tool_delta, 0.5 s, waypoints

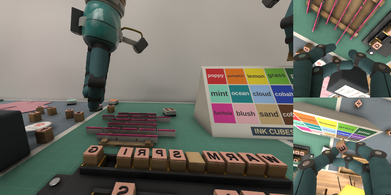R 309 -62 228, 1 100 2, 98 -2 21, 0, tips 0 -14 145, 12 15 147, -12 -11 127. L -99 40 197, -22 98 3, 40 12 -91, 7, tips 0 21 146, 12 -20 146, -12 13 126. Base. Camera 124, 0 19 98, 100 0 0

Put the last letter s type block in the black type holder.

R463365545501500462501t500511496i500490496m500498500 L481451513494509498499t500500500i500499500m500500500 B500500500
